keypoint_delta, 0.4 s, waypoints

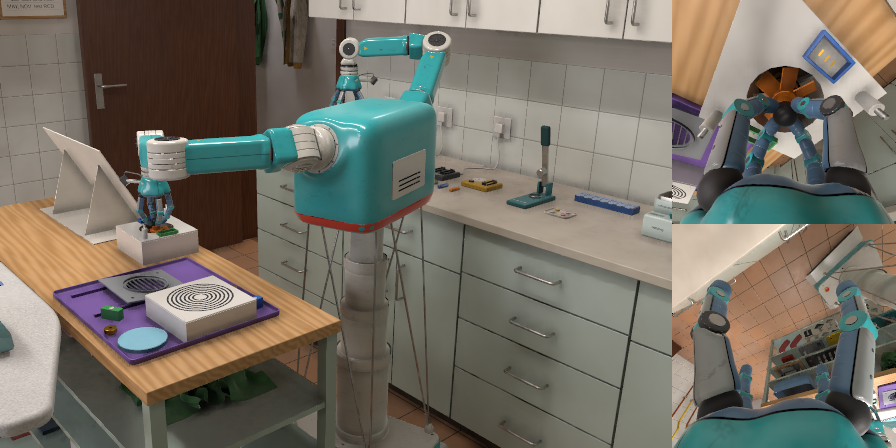R 49 422 2456, 0 100 0, -54 0 -84, 126, tips 0 -73 123, 72 0 123, 0 72 123, -72 0 123. L -481 623 1852, 0 100 -1, -51 1 86, 21, tips 0 20 122, 17 0 122, 0 -14 122, -16 0 122. Base. Camera 710, 0 32 95, 100 -1 0

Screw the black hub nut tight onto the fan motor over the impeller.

R500500500i500500500r500500500 L498502499528499491471500513t500497499i482494490m501516491r518494490 B500500500
